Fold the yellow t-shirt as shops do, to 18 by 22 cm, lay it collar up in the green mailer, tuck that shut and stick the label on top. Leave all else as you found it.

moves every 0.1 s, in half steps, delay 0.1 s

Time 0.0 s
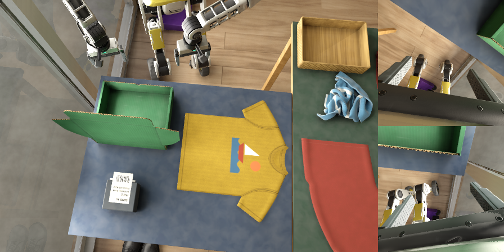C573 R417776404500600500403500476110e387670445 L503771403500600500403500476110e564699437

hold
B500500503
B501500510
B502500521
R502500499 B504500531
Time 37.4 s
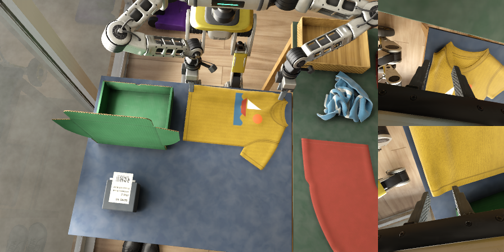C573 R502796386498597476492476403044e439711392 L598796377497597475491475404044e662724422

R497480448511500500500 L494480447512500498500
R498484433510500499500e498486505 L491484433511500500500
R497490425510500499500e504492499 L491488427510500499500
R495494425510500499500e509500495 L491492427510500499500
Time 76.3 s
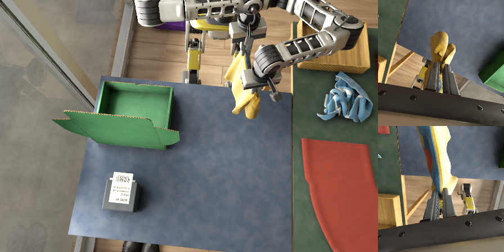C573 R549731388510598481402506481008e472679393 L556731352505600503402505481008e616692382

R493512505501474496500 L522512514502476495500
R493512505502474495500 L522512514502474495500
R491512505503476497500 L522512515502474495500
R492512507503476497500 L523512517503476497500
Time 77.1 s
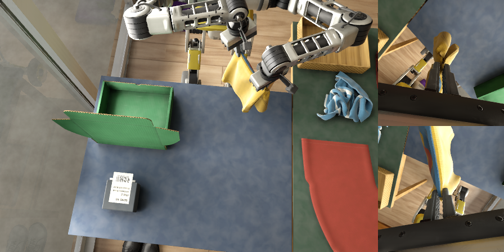C573 R546736390521597491416513447008e463689389 L565736359510599509416513448007e623692385

R495512504503476497500 L521512522505474496500
R496512501505474496500 L521512522505474496500
R496512499505474496500 L519512523505476496500
R496512501504476499500 L519512523504476499500
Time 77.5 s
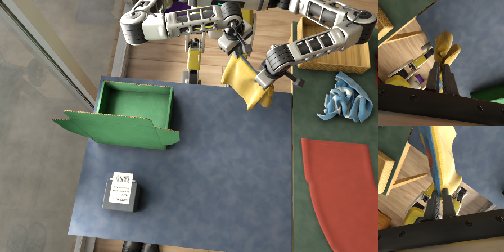C573 R544739391526597497428517433008e459694388 L570739364510599514427517433007e628693387

R496512501504476499500 L517512526506476498500
R498512501506476498500 L517512526506476498500
R498512501506476498500 L517512524505476496500
R498512501505476496500 L517512524505474496500
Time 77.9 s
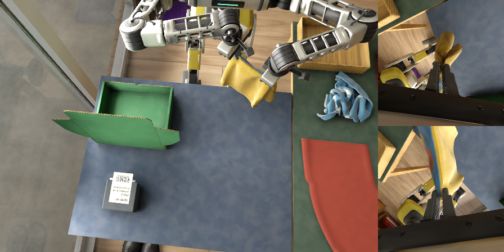C573 R544741391527596506441521422008e458699386 L573741369509598519441520422007e632694390

R498512501503476497500 L516512526506474498500
R497514499504476499500 L514514527506476498500
R500514500504474499500 L514514527504476499500e521502518
R502514499506474498500 L513514525504476499500
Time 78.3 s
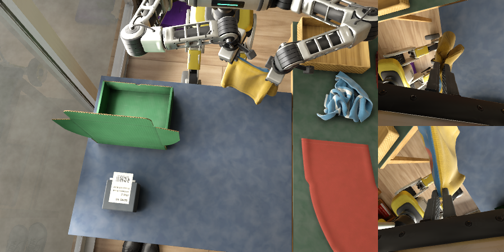C573 R544744391527595513456524413008e458705384 L576744374507597524456525413007e637696393

R500514500504476499500 L512514528504476499500
R501516497504476499500 L512516528506476498500
R501516497504476499500 L512516528506474498500
R503516497504476501500 L509516526504474499500
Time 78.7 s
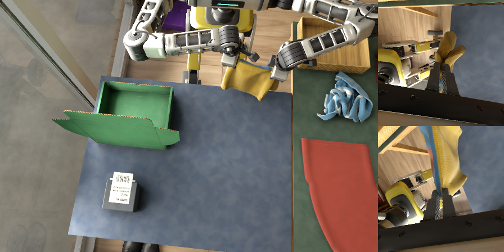C573 R544747391525595521473528408008e459709383 L579747380503596528473528408007e642697397

R503514497504478501500 L509514525504478499500
R503512497504480499500 L508512523504482499500
R501510497502486499500 L506508517503486501500
R501508497500490500500 L502506512503490501500
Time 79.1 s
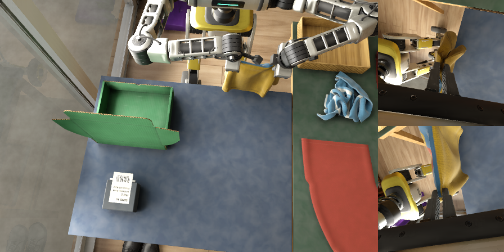C573 R544750390521594528488531406007e462713381 L581750385499595531488530405007e646700400

L502504506502494499500
hold
hold
hold
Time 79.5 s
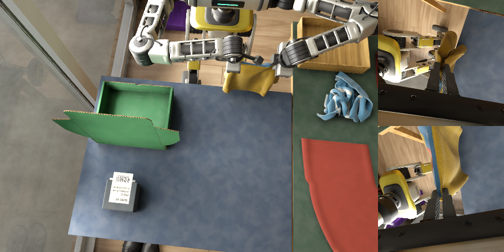C573 R544751390520594528491530405007e463714381 L581751386498595531491531405007e647700401

hold
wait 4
R499506498502500499500e496496501 L499506498
R499514496504500499500e498504501 L499514496
R497520492504500499500 L497522492503500501500e495502493
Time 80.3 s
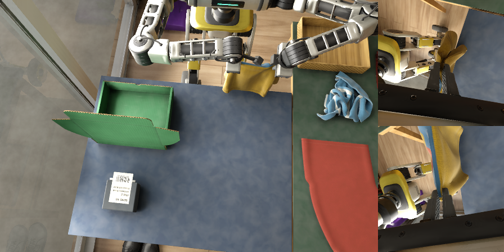C573 R544752390520594529491531405007e463714381 L581752386498595531491531405007e647701401

R498526488504500501500 L497524486
R498526475 L497524473502500499500
R496524465503498501500 L498524465502500499500
R496522459503498501500 L496522459502500499500
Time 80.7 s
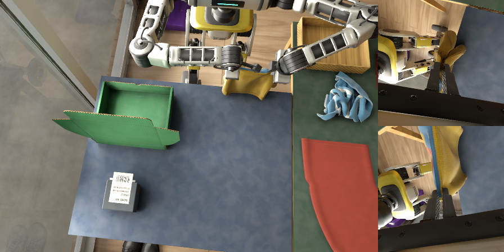C573 R544757386520593531491534406007e462717381 L581757382498594533491533406007e646701399

R496524459 L496522459502500499500
R497524461501500502500 L497524461
R498526463 L496526463
R498528465499500503500 L496528463
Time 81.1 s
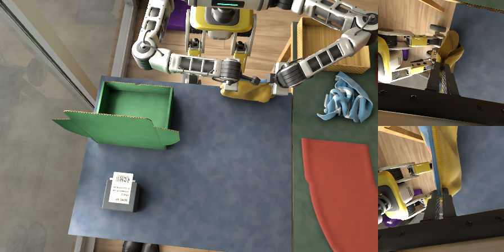C573 R543762377519592533492535407007e464720380 L580762374498594534491534406007e642703394

R496528463 L496530463
R496528463 L496528465
R498530465 L498528465
R498530465 L496528465498500501500
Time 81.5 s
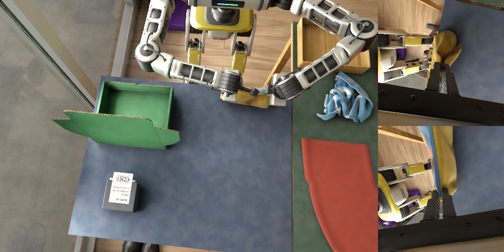C573 R542768369518593533491535407007e466723380 L579768366498594534491534406007e638706390

R496530465499500503500 L496530465e482504485
R497530467497500503500 L497530467496500501500
R497530467496498501500 L497528467
R497530467496498501500 L497530467496500499500
